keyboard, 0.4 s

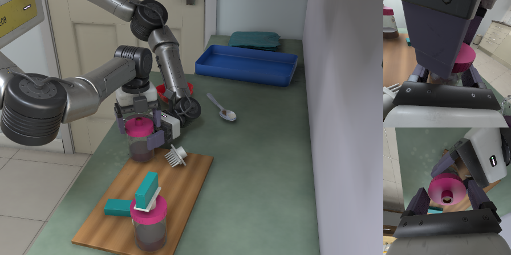R -141 575 954, 1 100 0, 94 -1 35, 83. L -138 620 957, -66 0 -75, -75 -1 66, 66. Base. Camera 690, 0 53 85, 100 1 0

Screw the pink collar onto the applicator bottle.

R> f5 q46 L> x4
